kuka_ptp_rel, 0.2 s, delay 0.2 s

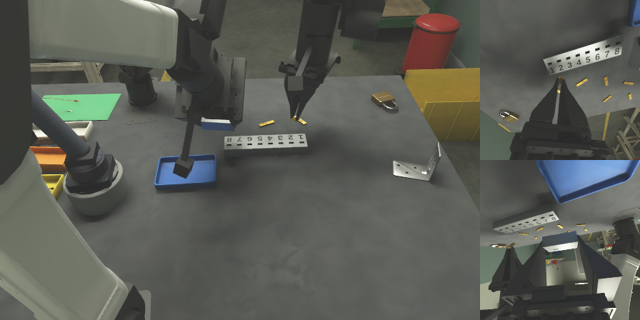R joints 63 -3 123 17 84 -7, 222 45 89, 21 65 -73, -95 30 -1, 60. L joints 32 32 73 79 90 85, 369 57 76, -6 4 -100, -80 60 8, 7. Camera 205 -455 458, 8 73 -68, 99 -15 -5

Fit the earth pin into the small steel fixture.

R: GRIP(49.6)
L: PTP_REL {A1 -5.09, A2 -7.31, A3 9.72, A4 -0.54, A5 -11.91, A6 -2.45}
L: GRIP(1.9)
